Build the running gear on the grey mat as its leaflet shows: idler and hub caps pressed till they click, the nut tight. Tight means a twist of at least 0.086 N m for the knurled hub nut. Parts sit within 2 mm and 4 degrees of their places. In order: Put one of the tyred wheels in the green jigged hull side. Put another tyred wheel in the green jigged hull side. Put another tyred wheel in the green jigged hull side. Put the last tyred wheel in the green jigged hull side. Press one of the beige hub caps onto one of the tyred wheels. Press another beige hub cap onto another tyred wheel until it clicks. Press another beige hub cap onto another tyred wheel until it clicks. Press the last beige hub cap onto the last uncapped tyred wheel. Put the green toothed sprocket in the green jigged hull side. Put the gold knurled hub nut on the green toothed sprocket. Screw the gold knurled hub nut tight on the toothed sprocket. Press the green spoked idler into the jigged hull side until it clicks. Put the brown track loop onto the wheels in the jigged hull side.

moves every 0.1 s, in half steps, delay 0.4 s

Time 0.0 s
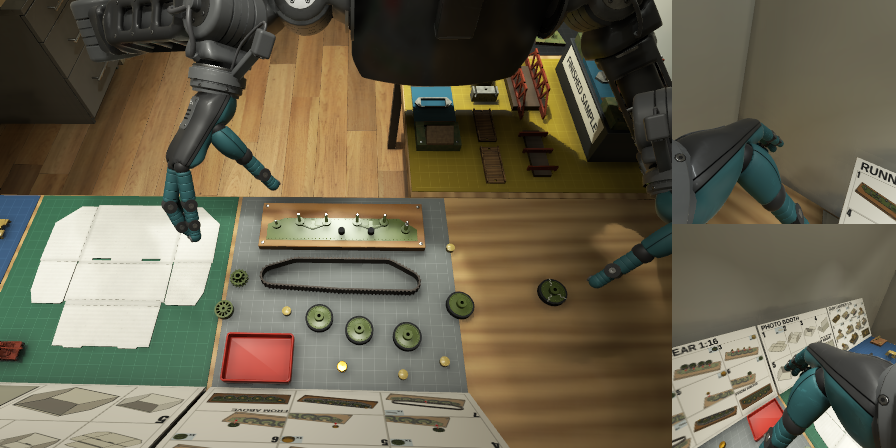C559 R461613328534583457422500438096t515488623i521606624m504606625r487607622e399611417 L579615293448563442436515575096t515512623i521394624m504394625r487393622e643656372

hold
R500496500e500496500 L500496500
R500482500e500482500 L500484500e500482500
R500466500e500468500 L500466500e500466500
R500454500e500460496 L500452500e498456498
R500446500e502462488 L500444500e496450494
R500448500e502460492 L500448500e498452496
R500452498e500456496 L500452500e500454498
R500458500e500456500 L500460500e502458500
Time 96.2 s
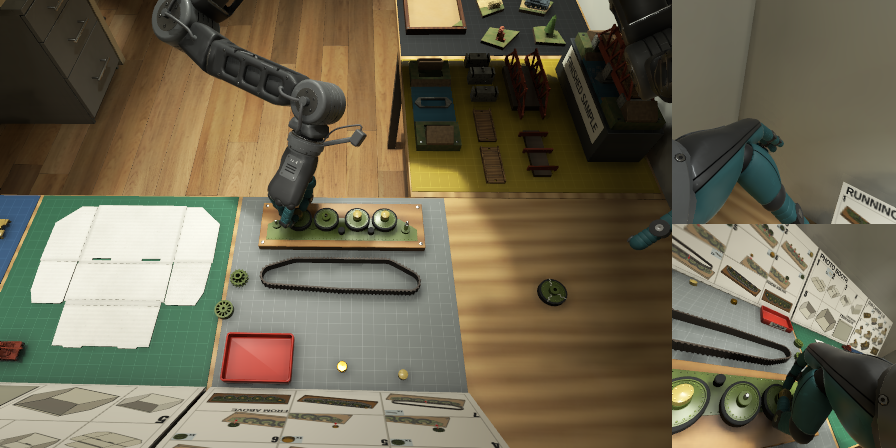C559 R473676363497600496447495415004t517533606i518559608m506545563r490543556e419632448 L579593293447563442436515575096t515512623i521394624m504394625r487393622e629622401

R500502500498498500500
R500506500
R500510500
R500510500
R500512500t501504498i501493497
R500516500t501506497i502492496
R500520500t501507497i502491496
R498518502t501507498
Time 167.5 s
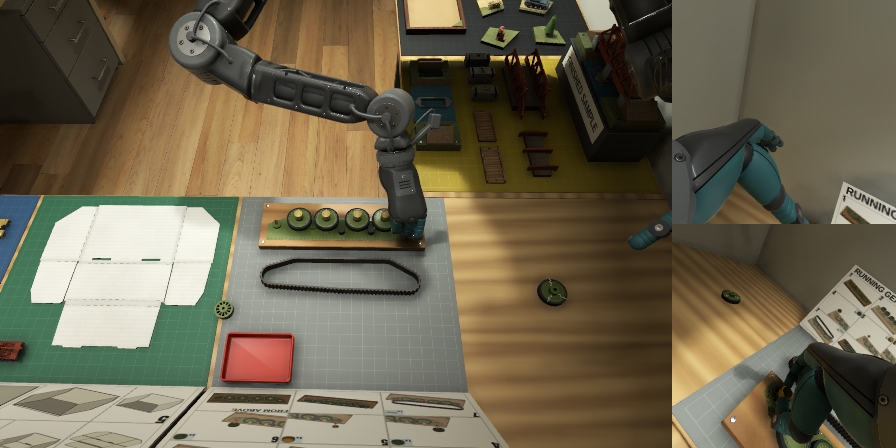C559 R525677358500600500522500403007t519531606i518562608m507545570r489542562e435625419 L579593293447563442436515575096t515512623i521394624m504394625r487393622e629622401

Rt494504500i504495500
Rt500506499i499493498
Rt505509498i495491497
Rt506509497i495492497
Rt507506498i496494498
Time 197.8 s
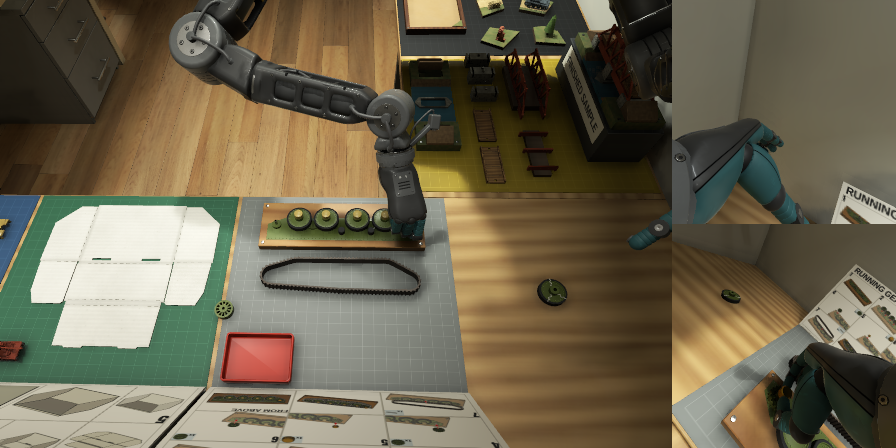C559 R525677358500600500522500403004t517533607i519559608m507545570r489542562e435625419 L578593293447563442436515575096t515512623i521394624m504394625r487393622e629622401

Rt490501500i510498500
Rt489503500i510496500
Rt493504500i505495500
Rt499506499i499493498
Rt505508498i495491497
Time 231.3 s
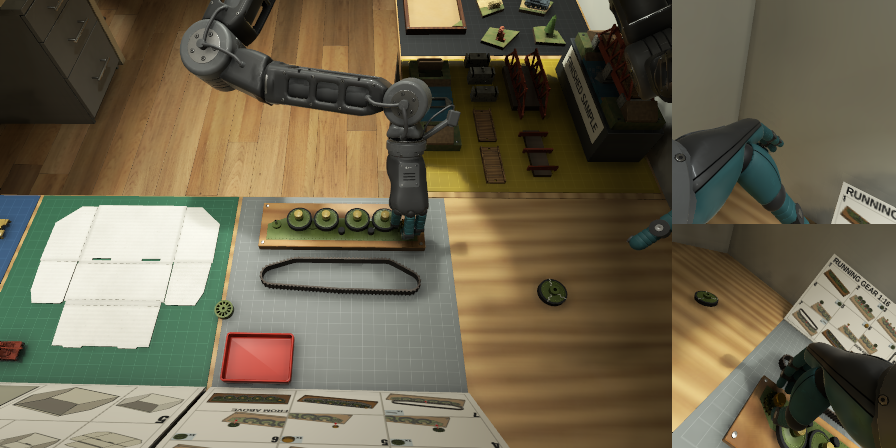C559 R526673358499600501502501400027t515526624i523568625m506568625r490540566e440627417 L579593293447563442436515575096t515512623i521394624m504394625r487393622e629622401

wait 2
R500500500500486500500
R500500500500472500500
R498500500500466500500
R498500500500466498500
R500500500502466498500
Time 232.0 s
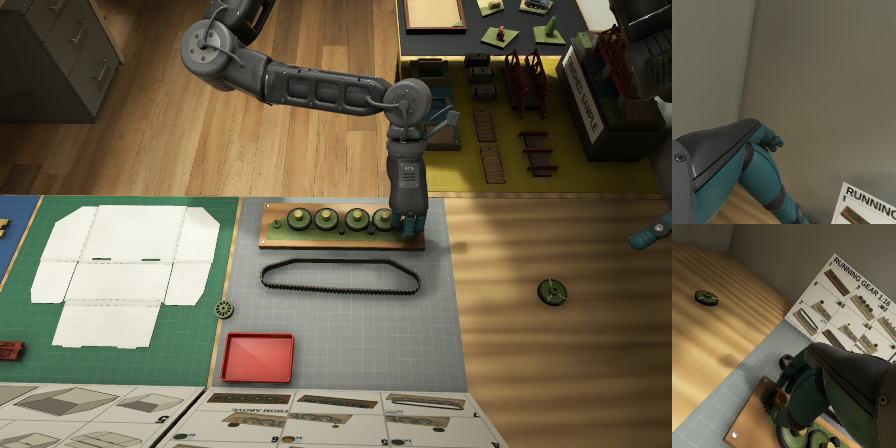C559 R526673358499600501503501400027t515526624i523568625m506568625r490540566e440627417 L579593293447563442436515575096t515512623i521394624m504394625r487393622e629622401

R500500500502466500500
R500500500500466500500
R500500500500466498500
R498502500502466498500e484478500
R498502500502466500500
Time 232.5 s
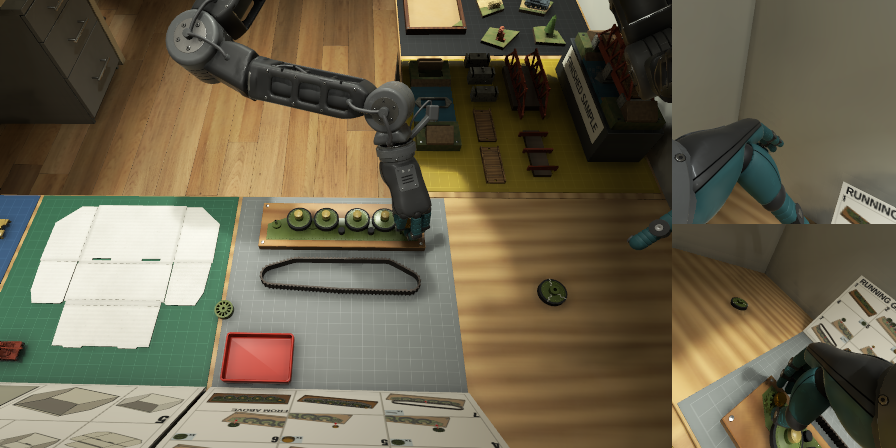C559 R526673358500600501534501406027t515526624i523568625m506568625r490540566e435624419 L579593293447563442436515575096t515512623i521394624m504394625r487393622e629622401

R500500500500466500500
R500500502500468500500
R498500500500480500500
hold
hold
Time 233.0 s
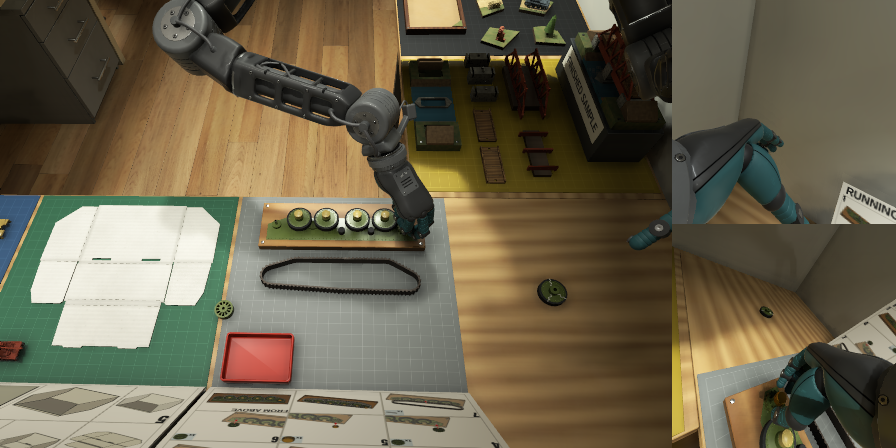C559 R526673358500600500562501421027t515526624i523568625m506568625r490540566e431619419 L579593293447563442436515575096t515512623i521394624m504394625r487393622e629622401

hold
Rt500505500i500495500m500495500
hold
Rt500505500i500495500m500495500
Rt500504500i500495500m500495500
Rt500504500i500495500m500495500
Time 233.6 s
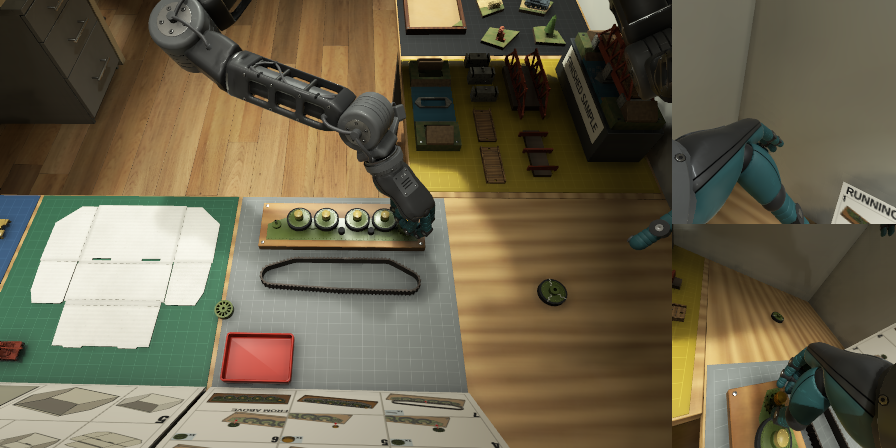C559 R526673358500600500571500429027t515526624i523568625m506568625r490540566e429617419 L579593293447563442436515575096t515512623i521394624m504394625r487393622e629622401

Rt500505500i500495500m500495500
Rt500501500i500499500m500499500
Rt501510497i499495498m500496498r500500499
Rt502519493i499491496m499492495r500500497
Rt503525490i498488495m499489494
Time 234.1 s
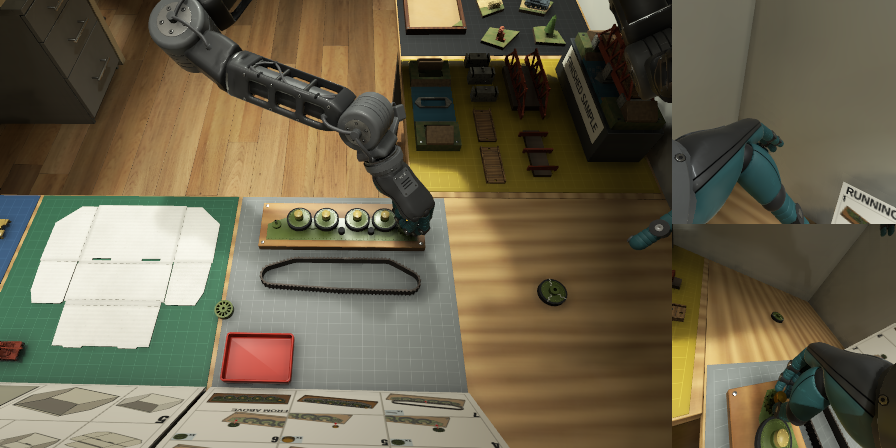C559 R526673358500600500571500429013t515532625i523560626m506560626r490540566e429617419 L579593293447563442436515575096t515512623i521394624m504394625r487393622e629622401

Rt504523491r500500497
R502498500t504523491i497487496m500489496r500500497
Rm500490496r500500497
Rr500500497
Rt504520492i498489496m500492496r500501497
R502498502500506500500t503518493i499490496m500493496
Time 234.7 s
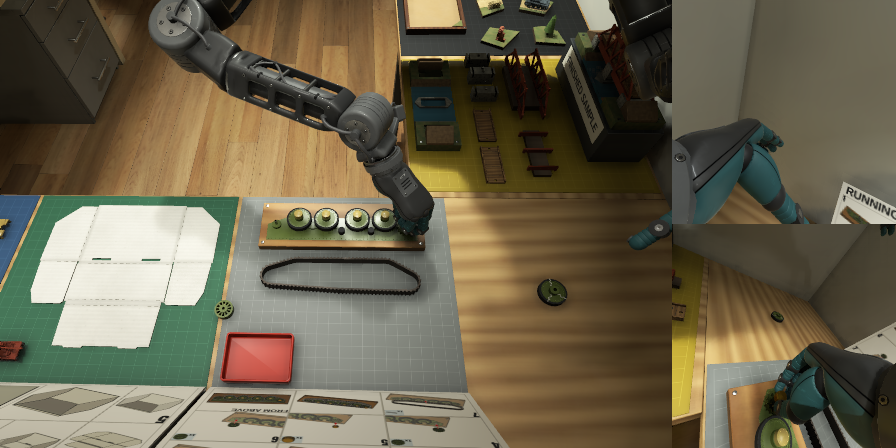C559 R526673358499600500570500429008t514535624i524559625m506557624r490541562e429617419 L578593293447563442436515575096t515512623i521394624m504394625r487393622e629622401

R502498502500520500500t504520492m499492496r500501498
R502500502500530500500t504523491i498488495m499490495r500501498
R502498500500534500500t505523491
R504498500500536500500i497488495r500501499
R504498500500536500500t507523491
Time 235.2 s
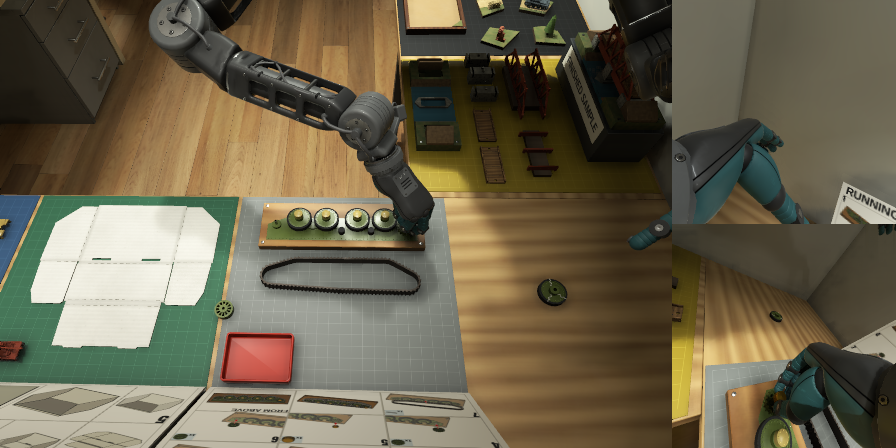C559 R526673358500600500568500427008t514535624i524558625m507557625r490541558e430617419 L579593293447563442436515575096t515512623i521394624m504394625r487393622e629622401

R502498500498536500500
R502498500498536500500e516510494
R502496498500536500500
R502496498500534500500t509523491m499489495
R502496498498534500500
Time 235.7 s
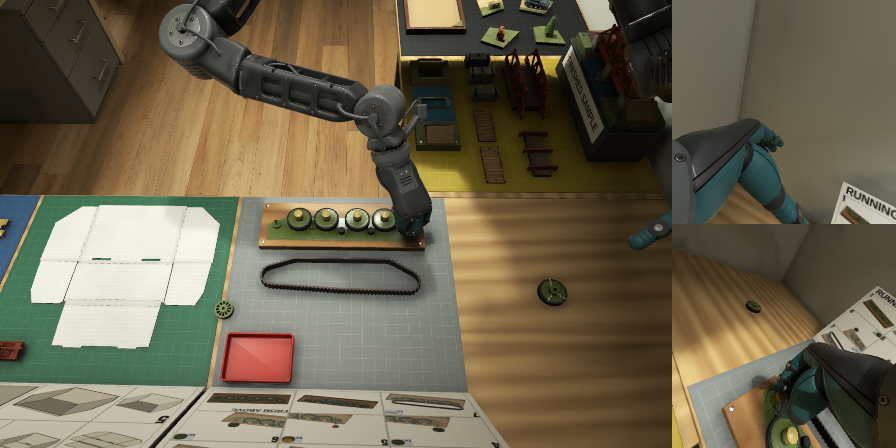C559 R526673358500600501542501409007t511535624i524557625m506557625r490543556e432621419 L578593293447563442436515575096t515512623i521394624m504394625r487393622e629622401

R502496498498536500500
R500496498498528500500t511523491
R500496498500514500500
hold
Rt513523491
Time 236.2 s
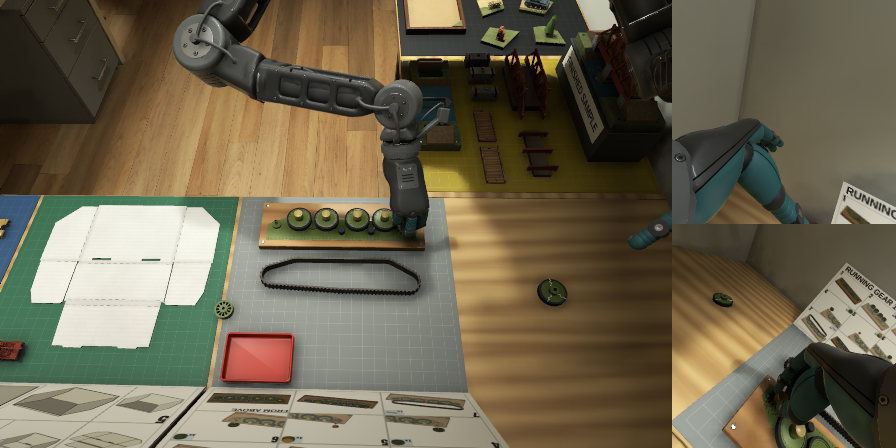C559 R526673359500600500512500401006t511536624i524556625m506558625r490543556e437625418 L579593293447563442436515575096t515512623i521394624m504394625r487393622e629622401

hold
hold
hold
R502494496
Rt513524490i497489496
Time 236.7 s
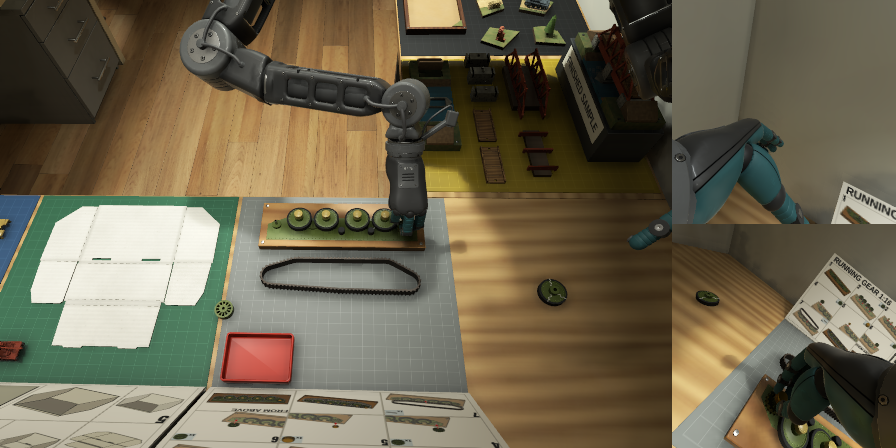C559 R526673359500600501503501400006t511536624i524556624m505558625r490543556e440627417 L579593293447563442436515575096t515512623i521394624m504394625r487393622e629622401

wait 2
Rt507513496i498494498m500494498
R502494496t499500500i500500499m500500501
Rt500498500i500502500m500502500
Rt501497500i500504500m500504499
Rt503493499i500510500m500509499r500499502
R500500500t504493499r500499505
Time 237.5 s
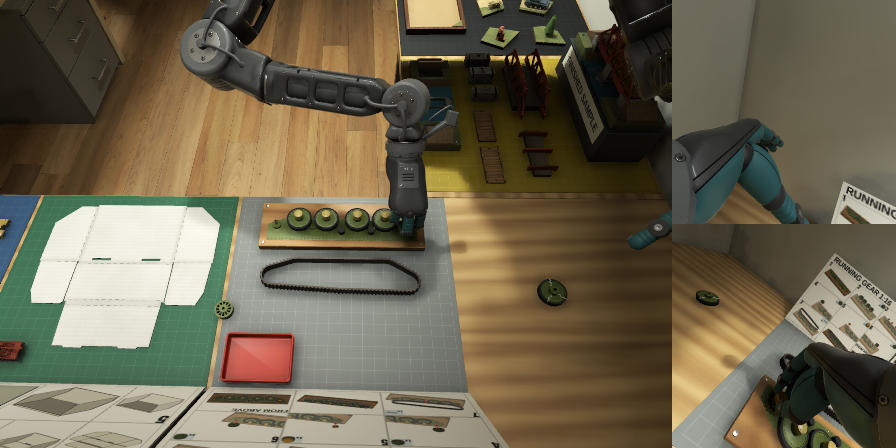C559 R526673358500600501503501400007t512535624i524557625m505558625r490543556e440627417 L578593294447563442436515575096t515512623i521394624m504394625r487393622e629622401

Rt504495500r500499505
Rt502499501i500502501r500499506
Rr500499505
Rm501500500r500499504
Rt500501500i499500500
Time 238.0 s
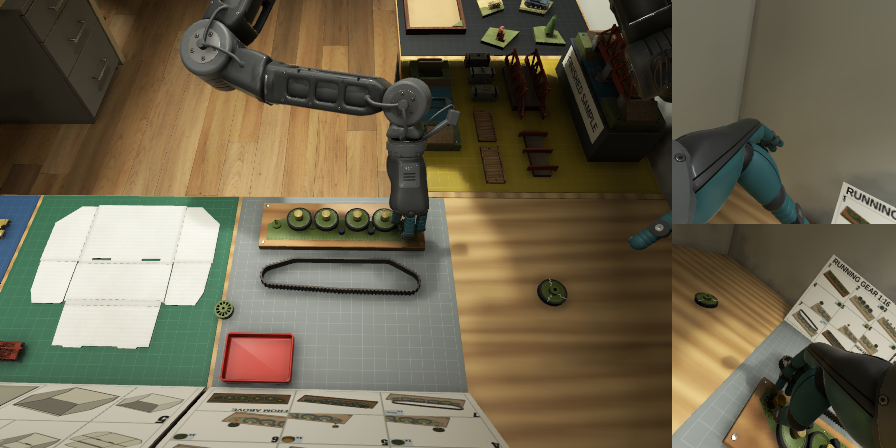C559 R526672358500600500502500400024t513526624i524566625m506566625r490542558e440627417 L579593293447563442436515575096t515512623i521394624m504394625r487393622e629622401

hold
hold
hold
hold
R500502502
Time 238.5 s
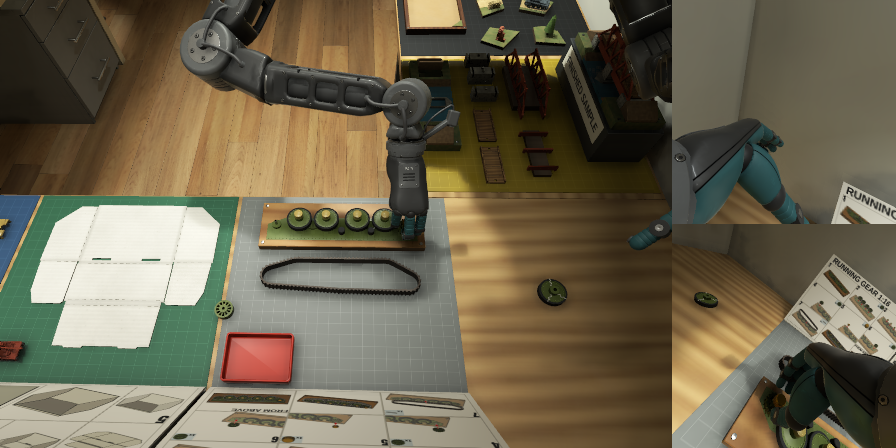C559 R526673358500600500502500400027t515525625i524568626m506568625r490540566e440627417 L579593293447563442436515575096t515512623i521394624m504394625r487393622e629622401

hold
R500502502
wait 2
R500480500
R500462500
R500456498
R500466500e500482488
R500480500
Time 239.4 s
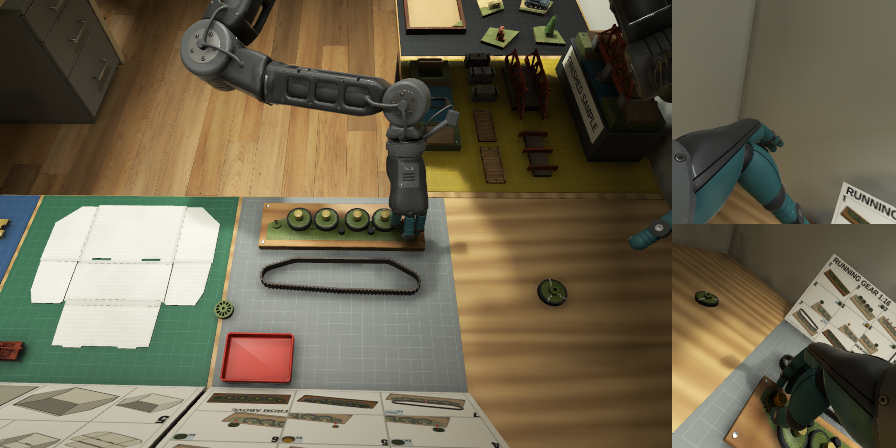C559 R526673358500600500502500400027t515526625i523568625m506568625r490540566e440627417 L579593293447563442436515575096t515512623i521394624m504394625r487393622e629622401

hold
R500500500
hold
hold
Rt500496501i500506502m499497498
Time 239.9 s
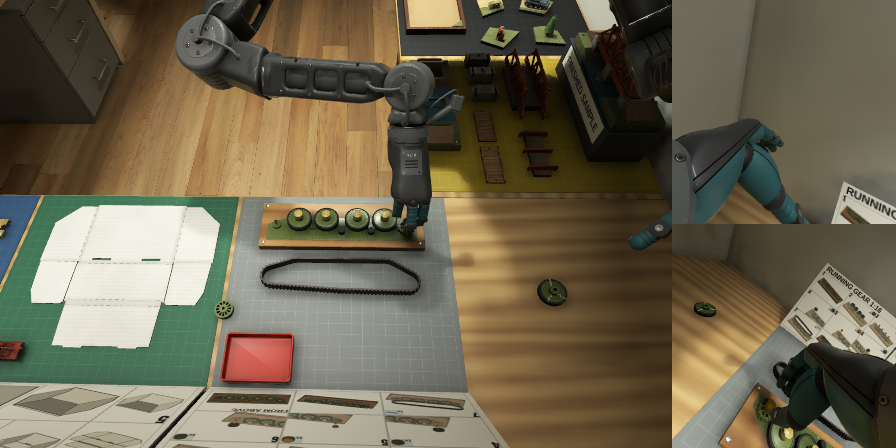C559 R526664358500600500502500400027t515526625i523568625m506568625r490540566e439623415 L579593293447563442436515575096t515512623i521394624m504394625r487393622e629622401

Rt500485502i498518502m499484486
Rt500472501i495529500m499476467
Rt500469498i493529497m500482457
Rt500478496i494519496m501495470
Rm501499487
Rm500500495
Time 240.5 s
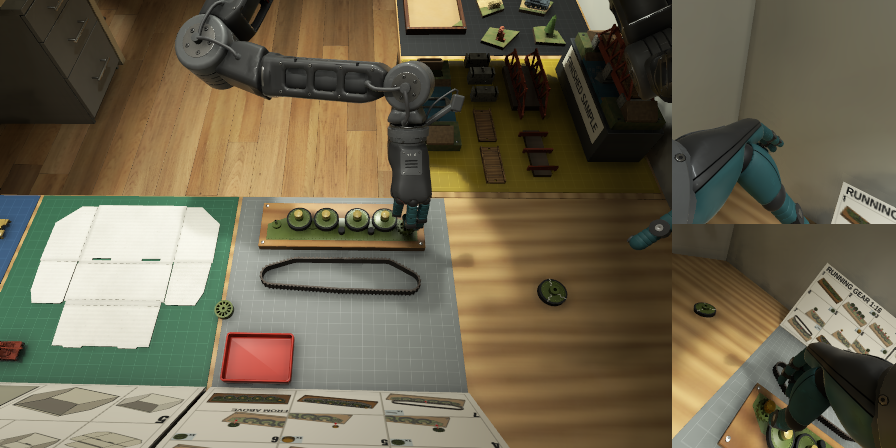C559 R526664358500600500502500400037t515516626i522581628m506555615r490540566e439623415 L579593293447563442436515575096t515512623i521394624m504394625r487393622e629622401

Rm500500496
R496500498t500510502i499495502
R478500493500502498500t500517502i499489502
R455500483500502494500t500515501i500489501
R427500472500502490500t500510500i500488500
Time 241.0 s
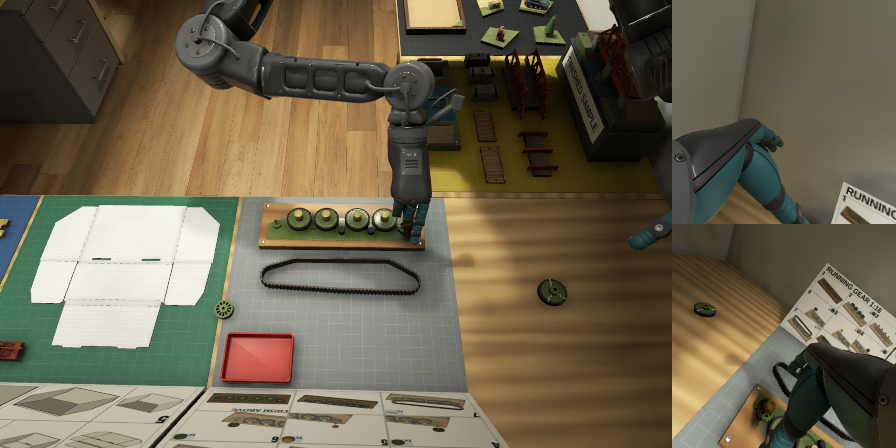C559 R526664358500600500502500400071t515488623i515606624m506543576r490540566e439623415 L579593293447563442436515575096t515512623i521394624m504394625r487393622e629622401

R407500465500504488500t500509500i500490500
R397500463500504486500t500512500i500488500
R397500463500504486500i500489500e438468552
R397500461500504486500t500501500i500498500
R397498459498506486500t501509498i501491499m500500498r500500498
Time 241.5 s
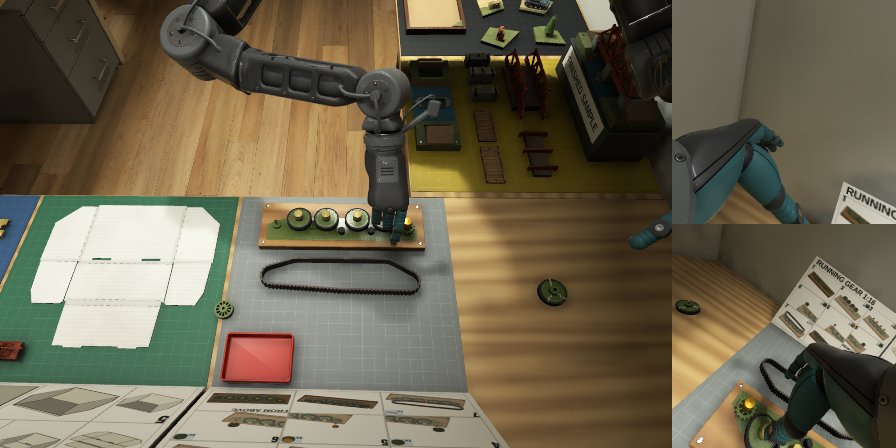C559 R515664354505600500501500400045t515506625i515590625m506544574r490540566e432622419 L579593293447563442436515575096t515512623i521394624m504394625r487393622e629622401

R397500461498506486500t500502500i500496500m500500501r500500501
R397500463500504486500t500501500i500497500m500500501r500500501
R397500463500504486500
R397500461500504486500
R397502461500504486500
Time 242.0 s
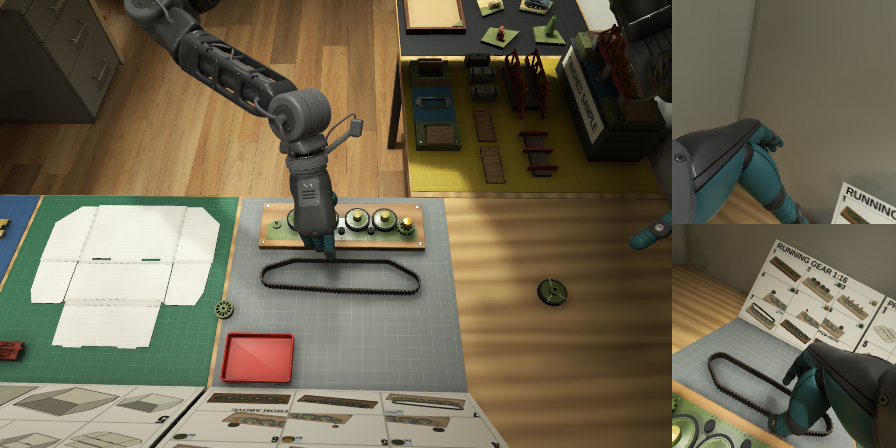C559 R488664343518598499497499400025t515519624i515576625m506544573r490540565e417615433 L579593293447563442436515575096t515512623i521394624m504394625r487393622e629622401

R397500461498504486500
R399502463498506486500e494488504
R401508461500506486500
R411528459500504486500
R429548460498504486500
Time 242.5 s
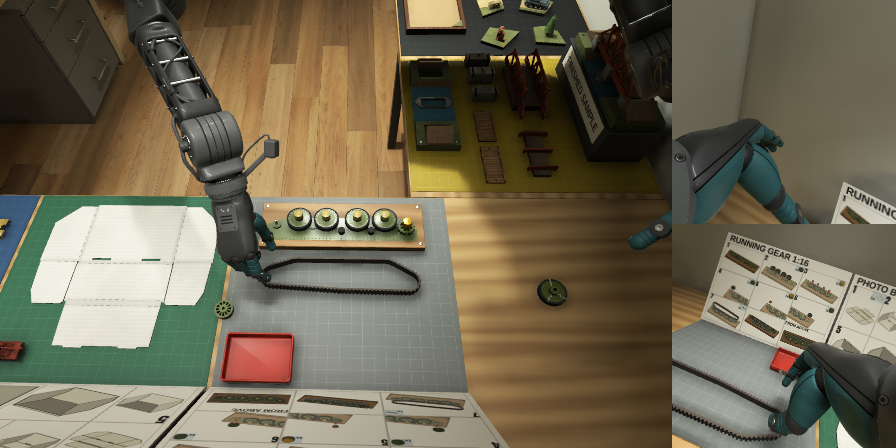C559 R461664333530595498493500400026t515518624i515576625m506544574r490540566e411610441 L579593293447563442436515575096t515512623i521394624m504394625r487393622e629622401

R457552471498504490500
R479542483
R494524492500500498500
hold
hold
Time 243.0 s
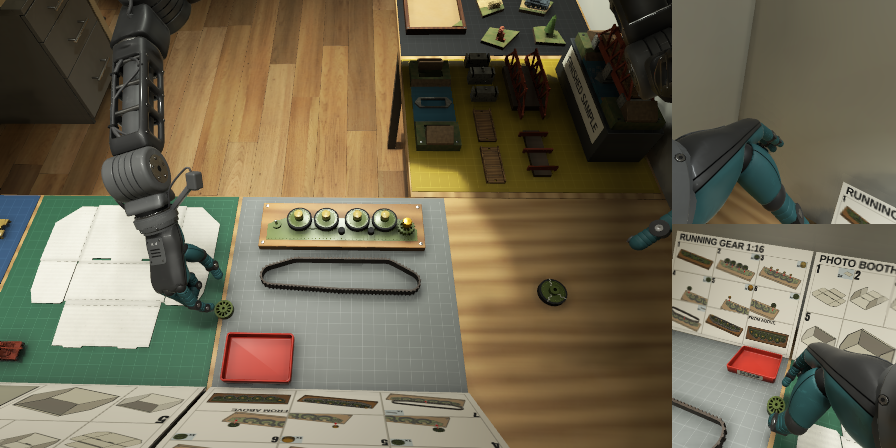C559 R439671322542590495489500401027t515518624i515576625m506544574r490540566e413612438 L579593293448563442436515575096t515512623i521394624m504394625r487393622e629622401

hold
hold
R502502498
R504504498
R506506498
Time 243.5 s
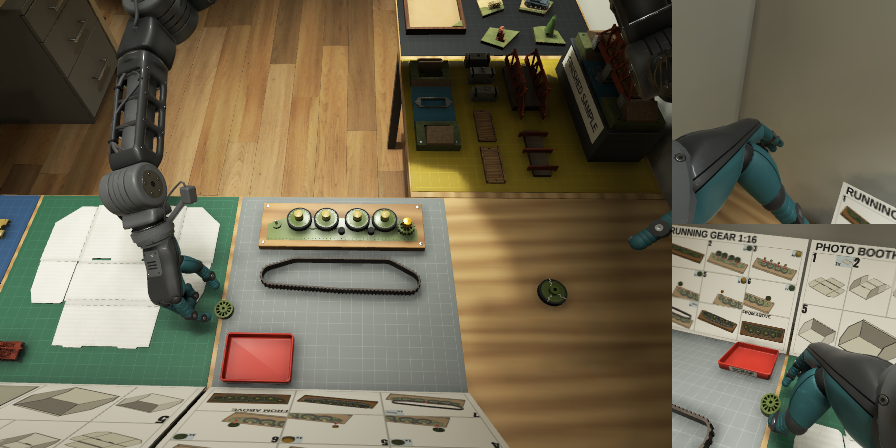C559 R437675321544590495489500401027t515518624i515576625m506544574r490540566e415615436 L579593293447563442436515575096t515512623i521394624m504394625r487393622e629622401

R506508498
R506508496
R506508496
R506508498
R506508500
R506510500
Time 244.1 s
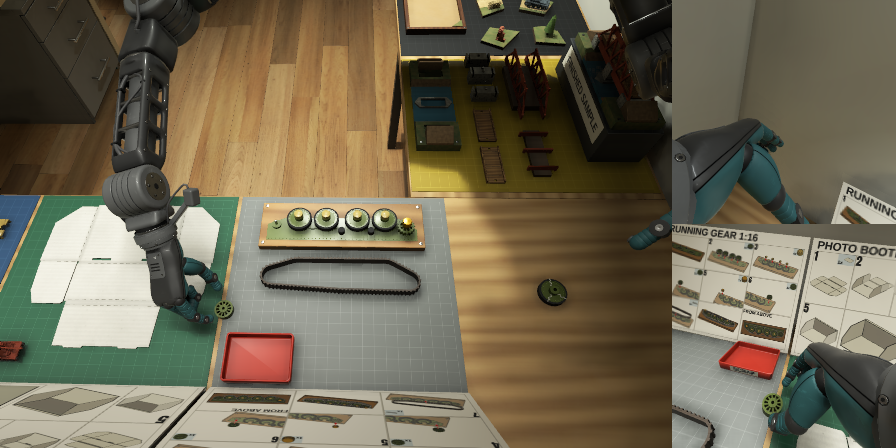C559 R438676320544590495489500401027t515518624i515576625m506544574r490540566e416616435 L579593293447563442436515575096t515512623i521394624m504394625r487393622e629622401

R506510498
R506510500
R504508500
R502510500
R502510500
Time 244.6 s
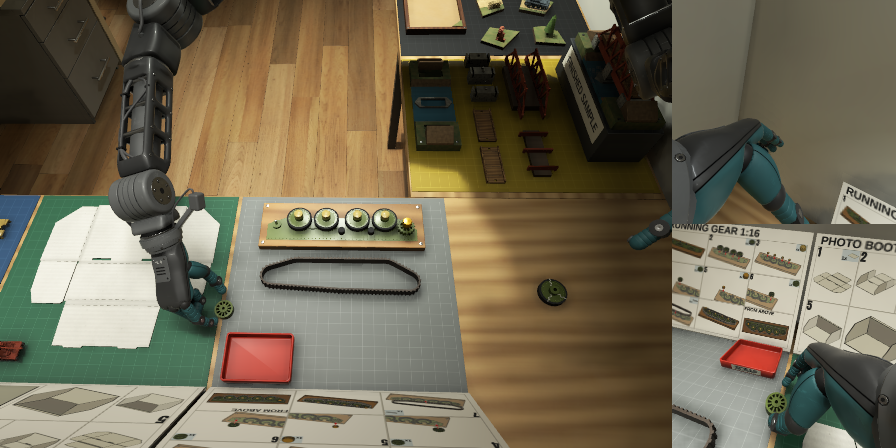C559 R440678320544590495489500401027t515518624i515576625m506544574r490540566e417617434 L579593293447563442436515575096t515512623i521394624m504394625r487393622e629622401

R502510500
R500510500
R500510500
R500510500
R500500500
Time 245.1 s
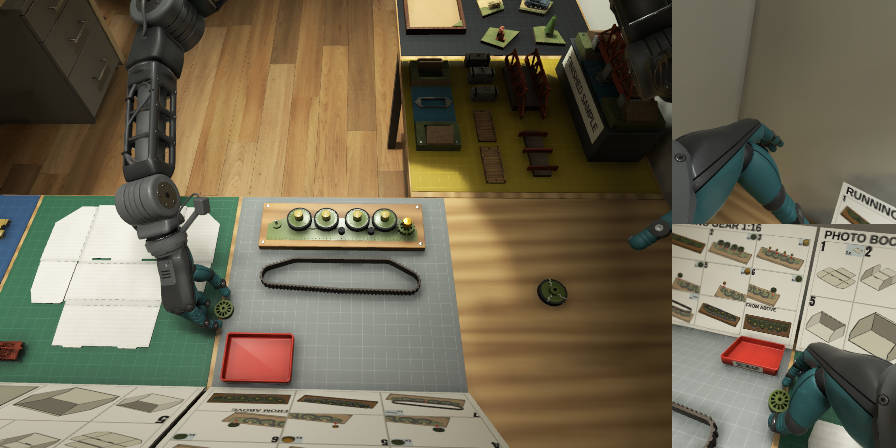C559 R441681319544590495489500401027t515518624i515576625m506544574r490540566e418618434 L579593293447563442436515575096t515512623i521394624m504394625r487393622e629622401

R502500502
hold
hold
hold
hold
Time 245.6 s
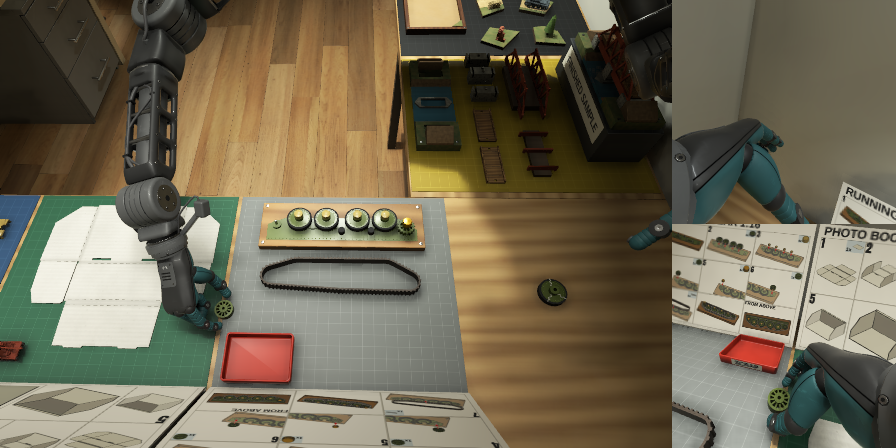C559 R440682319544590495489500401027t516517625i515576625m506544574r490540566e419618433 L578593293447563442436515575096t515512623i521394624m504394625r487393622e629622401

R502500500t500505500i500495500
hold
Ri500495500
Rt500505500i500495500
Ri500495500
Rt499505500i500495500
Rt499503499i500497499
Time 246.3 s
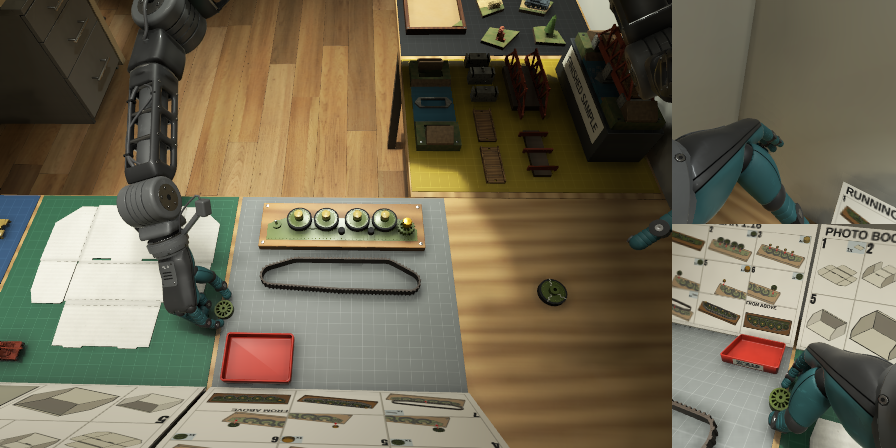C559 R441682319544590495489500401022t516521625i515572625m506544574r490540566e418618434 L579593293447563442436515575096t515512623i521394624m504394625r487393622e629622401

R500500500t500510498i501491498m500500498r500500498
Rt501516496i502485496m500500497r500500497
Rt501513497i502488497m500500497r500500497
R500498500t500507498i500493498m500500497r500500497
Ri500493498m500500497r500500497
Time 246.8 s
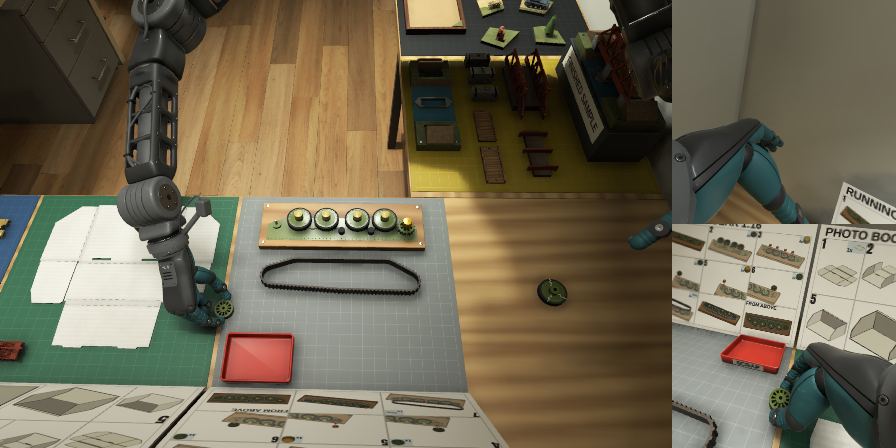C559 R441682319544590495489500401017t515523625i515568626m506544574r490540566e418618434 L579593293447563442436515575096t515512623i521394624m504394625r487393622e629622401

Rm500500497r500500497
Rm500500497r500500497
hold
R500498500m500500497r500501498
R502480504
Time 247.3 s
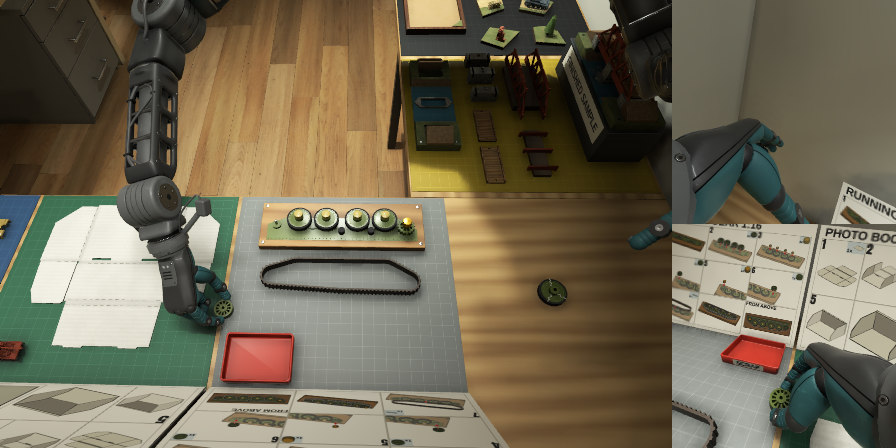C559 R441682319544590495489500401016t515524624i515567625m506544569r490540561e418618434 L579593293447563442436515575096t515512623i521394624m504394625r487393622e629622401

R504460512
R517458538m500501498r500501499
R534468567t500509498
R545482587
R545488591t501510498i502490498r500501499
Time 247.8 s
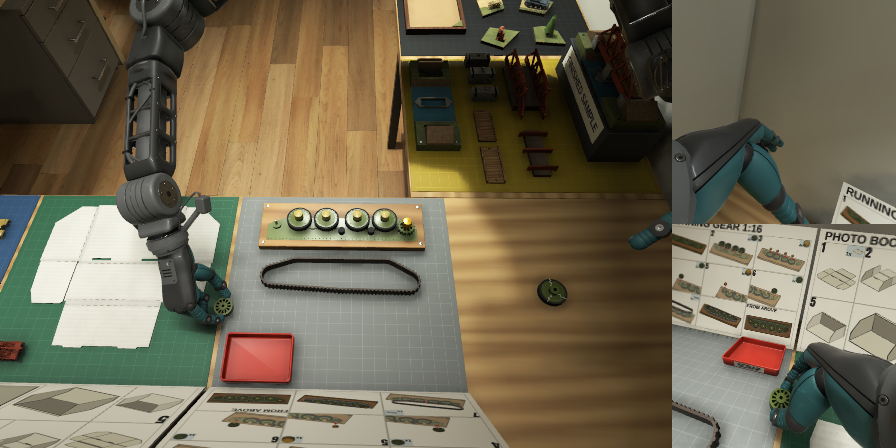C559 R441679320544590495489500401016t515524624i515567625m506544565r490541558e418618434 L579593293447563442436515575096t515512623i521394624m504394625r487393622e629622401

R545490591t501512498i502488497
R545492593t501514497i502487496
R545496591502500498500t501515497i502485496m500500499
R545502585t501517496i502484495
R536504565t501514497i502487497
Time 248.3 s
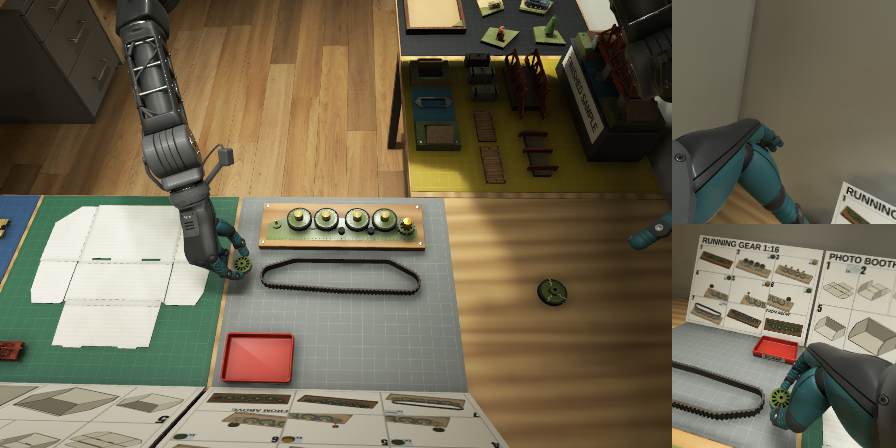C559 R451672339543590495488499401016t515524624i515567625m506545563r490543556e407609449 L579593293447563442436515575096t515512623i521394624m504394625r487393622e629622401

R523506545t501512497i502488497
R511504524t501510498i502490498
Rt500507499i501493499
Ri501493498
Rm500500501
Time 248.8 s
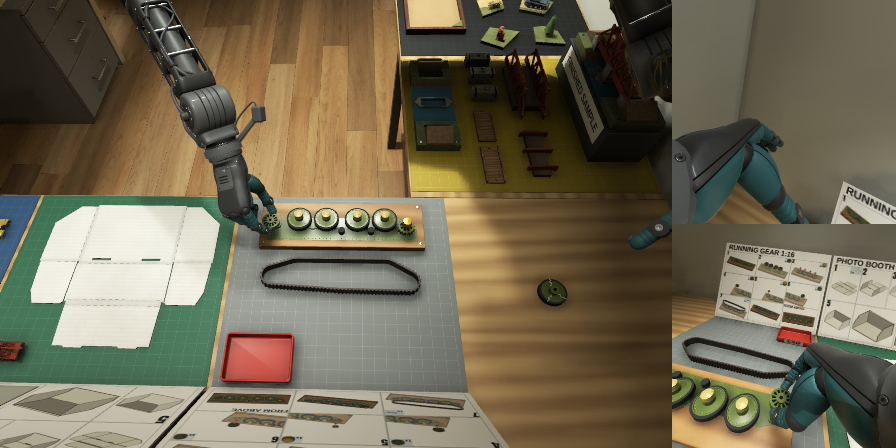C559 R461672360543590495488500401016t516525624i515567625m506545562r490543556e402600462 L579593293447563443436515575096t515512623i521394624m504394625r487393622e629622401

hold
hold
hold
R500502500
R502506498498500500500
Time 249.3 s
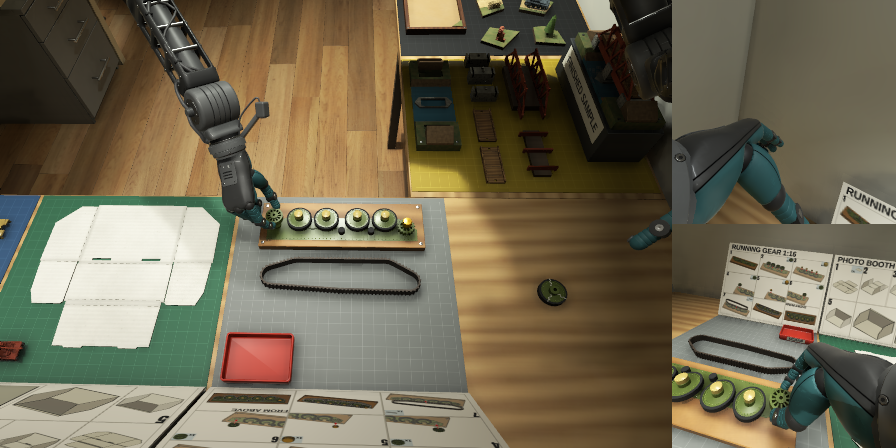C559 R462673362544590495488500401017t515524625i515567625m506545563r490543556e401598463 L579593293447563442436515575096t515512623i521394624m504394625r487393622e629622401

R502510498
R502510500
R500510500
R500510500
R500510500
R500510500
R500510500
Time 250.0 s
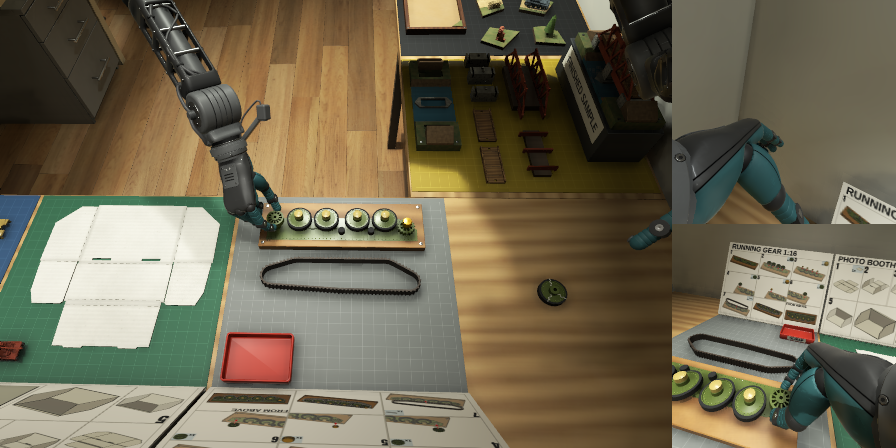C559 R462674362544590495489500401017t515524625i515567625m506545563r490543556e402599463 L579593293447563442436515575096t515512623i521394624m504394625r487393622e629622401

R500510500
R500508500
R500508502t501510498i501492499
R500506502t500512497i501490498
Rt500514496i501489497
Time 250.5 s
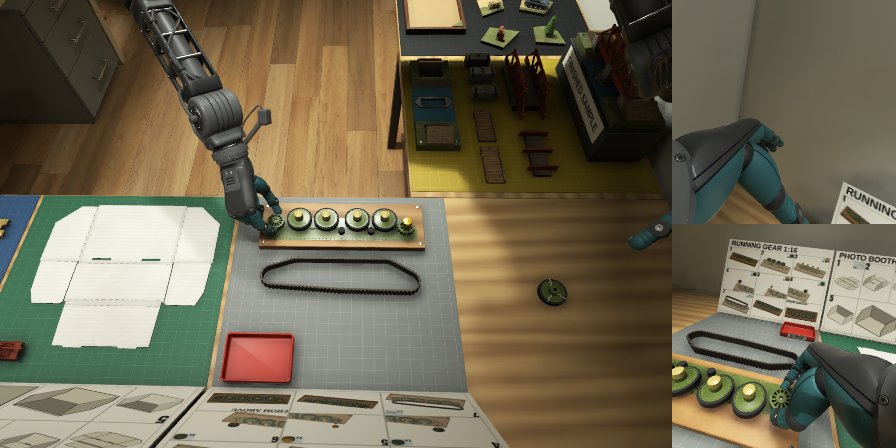C559 R462677362544590495488500401017t515524625i515567625m506545563r490543556e402601462 L579593293447563442436515575096t515512623i521394624m504394625r487393622e629622401

Rt501515496i502487496m500500499
R500500500i502486496
Rt500516496
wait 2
R500500500
hold
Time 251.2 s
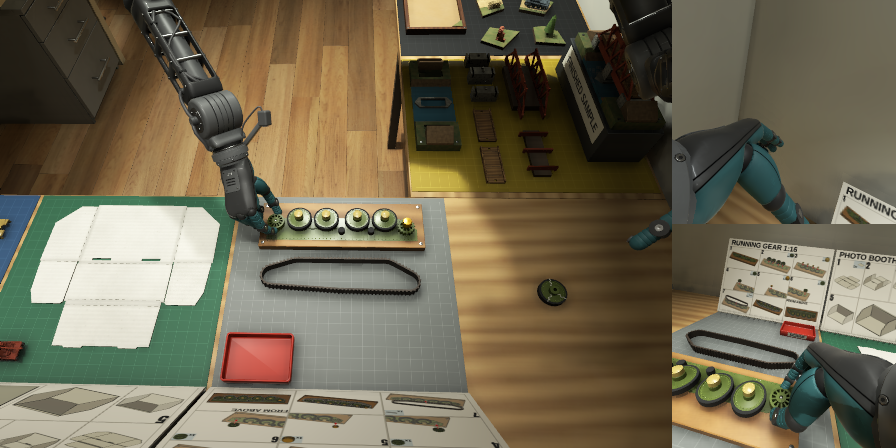C559 R462677362544590494489500401016t516524624i515566625m506545563r490543556e402601462 L579593293447563442436515575096t515512623i521394624m504394625r487393622e629622401

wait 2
Rt501512498i502489498
R500502500t500504499i500496499
R500504500t500499500i500501500
Rt500497500i500503500
R500504502t500495500i500505500
Rt500495500i500507500m500499505r500498504
Rt500497500m500499506r500497506
Rm500500507r500498507
Rm500500506r500499505
Rm500500505r500500504
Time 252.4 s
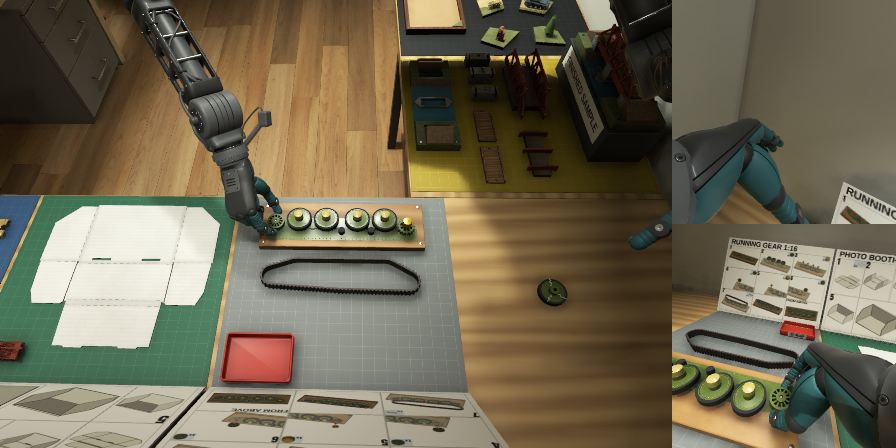C559 R462678362544590495488500401021t516521624i515570625m506545562r490543556e402601462 L579593293447563442436515575096t515512623i521394624m504394625r487393622e629622401

R500494498
R504472496m500500502
R512450490500500502500t500494500i500506500
R537450465500498512500t500483500i500517500
R566462438503494522500
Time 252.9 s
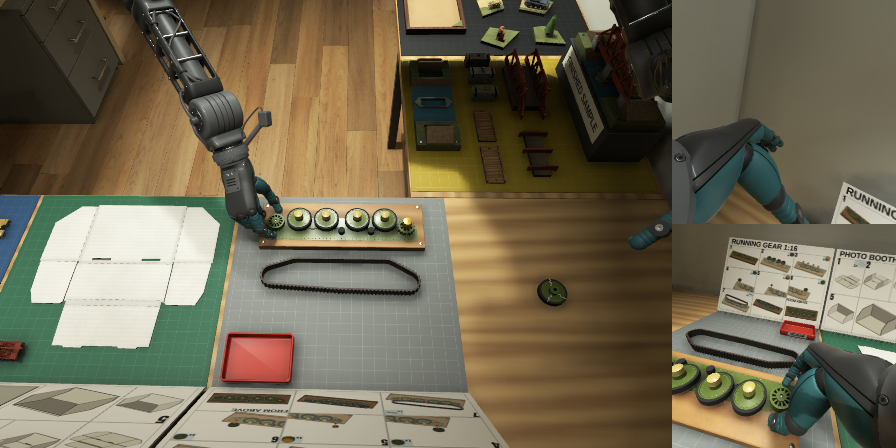C559 R462678362544590495488500401026t515518624i515575625m506544572r490540565e402601462 L579593293447563442436515575096t515512623i521394624m504394625r487393622e629622401

R586478423503492526500
R588490419501492526500
R584510425501492524500
R580522432501494520500e573548406
R562528448500496514500
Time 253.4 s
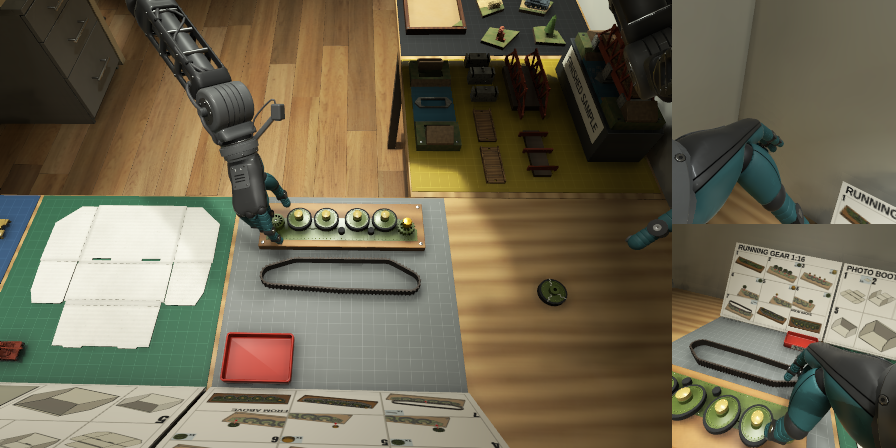C559 R469669355536593496490500400047t515504624i515590625m506544574r490540566e404606456 L578593293447563442436515575096t515512623i521394624m504394625r487393622e629622401

R539524467
R516516486
R504506496
hold
hold
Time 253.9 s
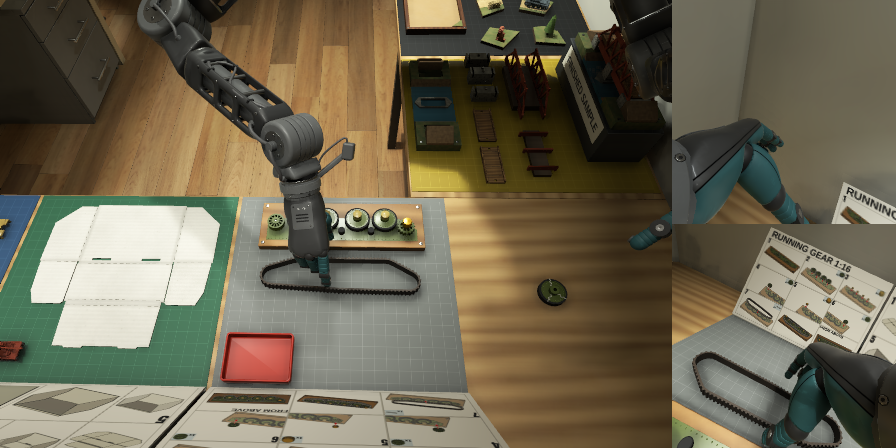C559 R490671337519598499497500400052t516501624i515592625m506544574r490540566e422621431 L579593293448563442436515575096t515512623i521394624m504394625r487393622e629622401

R500500500500500502500
hold
R500500500
hold
R500502502
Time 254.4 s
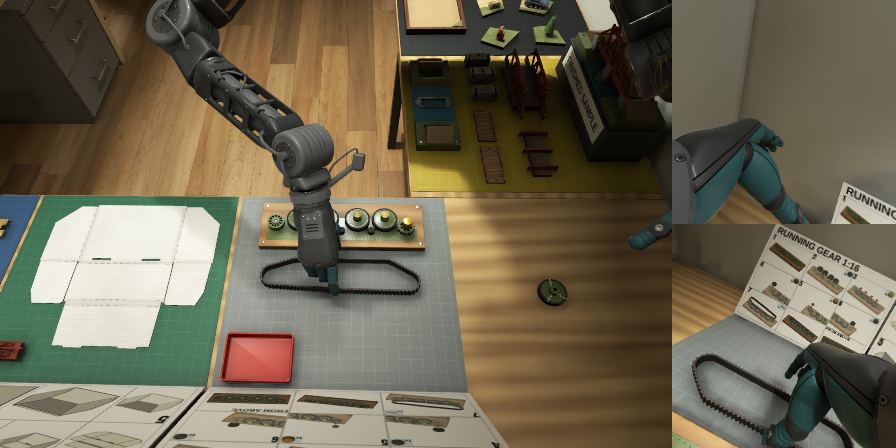C559 R492673335518598499497500400052t515501624i515592625m506544574r490540566e424623429 L579593293447563442436515575096t515512623i521394624m504394625r487393622e629622401

R504514502
R508524502500500498500
R508528504
R504526502
R504520500
R504514500
